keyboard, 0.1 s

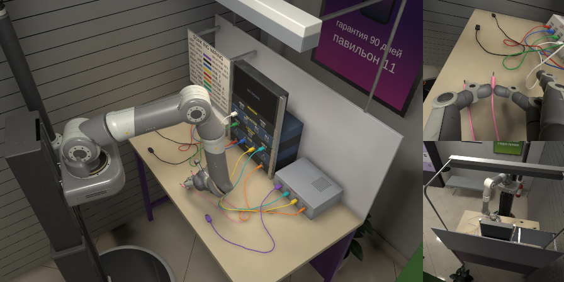R -77 1298 1144, -39 61 70, 82 -12 56, 2, tips 0 -15 159, 30 97 175, 0 11 160, -30 107 170. Camera 1338, 0 69 73, 100 0 0

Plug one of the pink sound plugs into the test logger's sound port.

> a13 r12 s7 i2 q1 j2 x2 index 0 -1 0 ring 0 -3 1
